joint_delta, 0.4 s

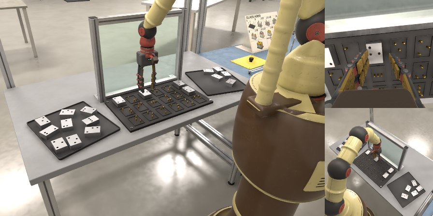R joints -37 42 29 75 0 34 24, 552 391 70, 1 0 -100, 23 -97 0, 52. Torso joints 359. Base. Camera -526 680 648, 80 -28 -54, -31 -95 4

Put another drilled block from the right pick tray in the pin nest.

R588432534577499458684500 B500500500
